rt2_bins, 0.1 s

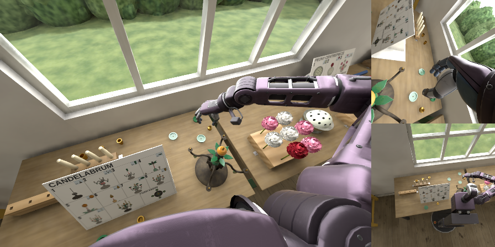R 417 -154 318, 0 -7 -100, 49 87 -5, 42, tips 13 12 105, 20 66 105, 5 67 105, -8 34 56, -18 32 50. Base. Camera 128 -9 755, 56 -11 -82, -19 -98 0

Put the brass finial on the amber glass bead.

0 127 126 128 128 128 128 121 128 128 128 128 128 128 128 128 128 128 128 128 128 128 128 128 128 128
